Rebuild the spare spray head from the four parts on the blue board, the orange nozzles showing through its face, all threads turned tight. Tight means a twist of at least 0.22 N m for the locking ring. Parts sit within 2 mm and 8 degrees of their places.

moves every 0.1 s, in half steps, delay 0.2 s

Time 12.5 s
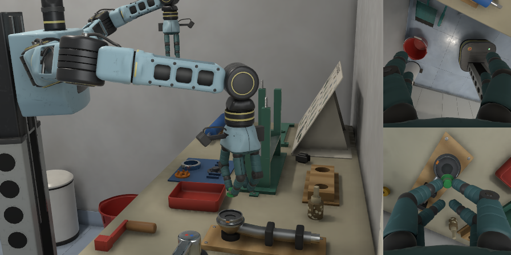C515 R522590461500600500465500594011t519487631i519514631m481510630r481489630e446523460 L479543683500600500508500400112t519566631i519434631m481434631r481566631e408512701

R499498502t500506498i500490497m500494498r500506498
Rt500507497i500488495m500493497r500507497
Rt500508497
R497500501t500507498i500489496m500497499
Rt500506498i500490496r500503499
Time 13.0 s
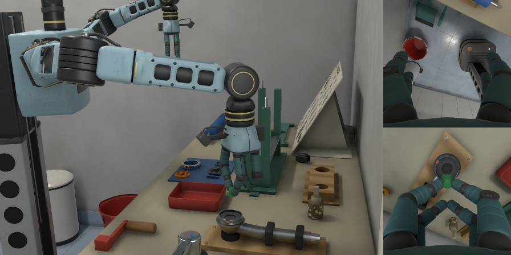C515 R522590461500600500465500594009t519488631i519513631m481506628r481493628e446523461 L479543683500600500508500400112t519566631i519434631m481434631r481566631e408512701

Rm500498499r500502499
Ri500491497m500499500
R496510500t500505498i500492497r500501500
R494530498i500493497m500500501r500500501
R491548496t500504499
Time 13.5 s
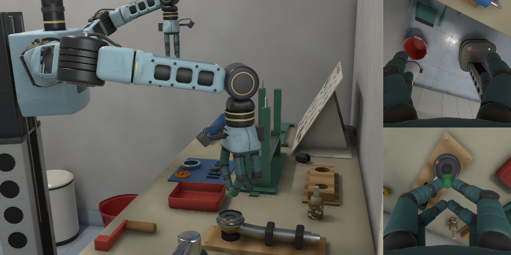C515 R522591461500600500465500594010t519488631i519513631m481507629r481493628e446523461 L479543683500600500508500400112t519566631i519434631m481434631r481566631e408512701

R491558496i500493498m500501500e507512503
R491556496i500494498r500499500e507512503
R494546498t500503499i500495499m500502500e507508505
R496530500i500496498m500502500r500497500
R497516501t500502499i500496499m500503501r500497501
